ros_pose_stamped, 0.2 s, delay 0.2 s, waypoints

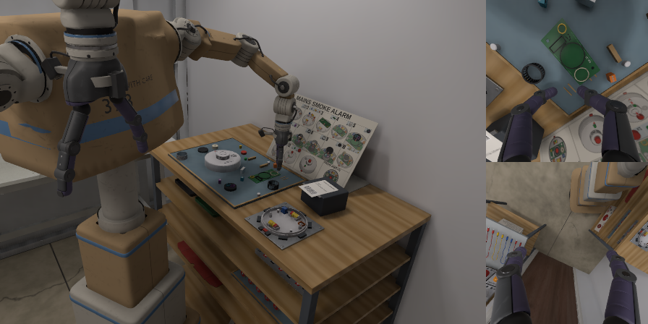R 291 -287 464, 0 0 -100, 0 100 0, 126, tips 0 -74 146, 0 74 147. L 257 574 73, 0 0 -100, -41 91 0, 31, tips 0 24 146, 0 -24 147. Base. Camera 657 -623 707, -37 81 -45, 90 44 5
right_pose: {position: {x: 0.2910, y: -0.2868, z: 0.4642}, orientation: {x: -0.001, y: -1.000, z: -0.001, w: 0.001}}
right_gripper: {position: 0.1261}
right_thumb: {thumb_x: 0.0000, thumb_y: -0.0744, thumb_z: 0.1461}
right_index: {index_x: 0.0000, index_y: 0.0737, index_z: 0.1467}
left_pose: {position: {x: 0.2574, y: 0.5742, z: 0.0728}, orientation: {x: 0.207, y: -0.978, z: 0.000, w: 0.001}}
left_gripper: {position: 0.0314}
left_thumb: {thumb_x: 0.0000, thumb_y: 0.0244, thumb_z: 0.1460}
left_index: {index_x: 0.0000, index_y: -0.0235, index_z: 0.1465}
base: {forward: 0.0000, left: 0.0000, turn_left: 0.000}

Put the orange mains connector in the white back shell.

right_pose: {position: {x: 0.2908, y: -0.2877, z: 0.4640}, orientation: {x: -0.001, y: -1.000, z: -0.001, w: 0.001}}
right_index: {index_x: 0.0000, index_y: 0.0736, index_z: 0.1468}
left_pose: {position: {x: 0.2172, y: 0.6540, z: 0.0598}, orientation: {x: 0.376, y: -0.927, z: -0.003, w: 0.001}}
left_gripper: {position: 0.0317}
left_index: {index_x: 0.0000, index_y: -0.0235, index_z: 0.1471}
base: {forward: 0.0003, left: -0.0007, turn_left: 0.001}
